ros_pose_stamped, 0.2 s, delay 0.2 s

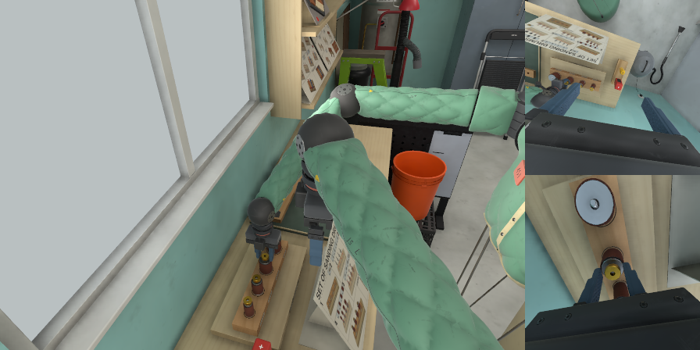R 829 41 146, 0 1 -100, -100 7 0, 37. L 619 319 583, 0 0 -100, 0 100 0, 110. Base. Camera 581 770 1058, 25 -77 -59, -96 -26 -6
right_pose: {position: {x: 0.8289, y: 0.0412, z: 0.1461}, orientation: {x: -0.682, y: 0.731, z: 0.001, w: 0.003}}
right_gripper: {position: 0.0374}
left_pose: {position: {x: 0.6190, y: 0.3189, z: 0.5826}, orientation: {x: 0.000, y: -1.000, z: 0.000, w: 0.001}}
left_gripper: {position: 0.1100}
base: {forward: 0.0000, left: 0.0000, turn_left: 0.000}

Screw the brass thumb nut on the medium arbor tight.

right_pose: {position: {x: 0.8291, y: 0.0415, z: 0.1459}, orientation: {x: -0.920, y: 0.391, z: 0.002, w: 0.002}}
left_pose: {position: {x: 0.6190, y: 0.3188, z: 0.5826}, orientation: {x: 0.000, y: -1.000, z: 0.000, w: 0.001}}
